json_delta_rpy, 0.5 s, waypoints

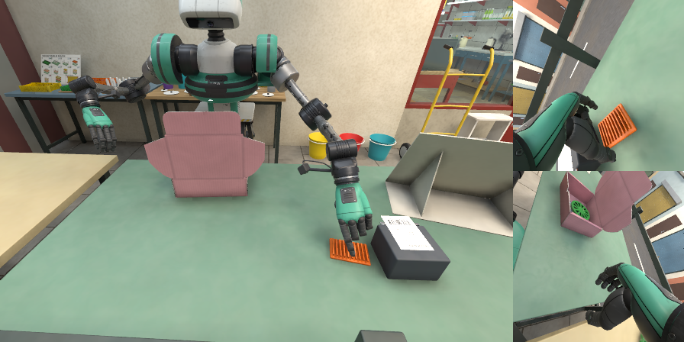R 346 -379 914, 16 -14 -98, 56 83 -3, 52, tips 15 14 124, 21 81 125, 4 81 125, -13 81 122, -28 83 109. L 658 442 837, 5 32 -95, -99 15 0, 59, tips 15 4 125, 15 -97 126, 6 -43 75, -10 -40 66, -21 -39 59. Base. Camera 1095 227 1297, -85 -5 -53, -6 100 1

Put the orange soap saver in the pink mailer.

{"right": {"position": {"x": 0.1, "y": 0.3, "z": 0.2}, "index": {"index_x": 0.0, "index_y": -0.1, "index_z": 0.0}, "middle": {"middle_x": 0.0, "middle_y": -0.1, "middle_z": 0.0}, "little": {"little_x": -0.6, "little_y": -0.4, "little_z": 0.0}}, "left": {"position": {"x": -2.6, "y": 0.0, "z": -42.6}, "rotation": {"roll": 0.0, "pitch": -0.5, "yaw": 0.0}, "thumb": {"thumb_x": 0.1, "thumb_y": 0.0, "thumb_z": 0.0}, "index": {"index_x": 0.0, "index_y": 0.2, "index_z": -0.2}, "middle": {"middle_x": -0.7, "middle_y": 0.0, "middle_z": -0.4}, "ring": {"ring_x": -0.4, "ring_y": -0.1, "ring_z": -0.7}, "little": {"little_x": 0.2, "little_y": 0.0, "little_z": -0.1}}}
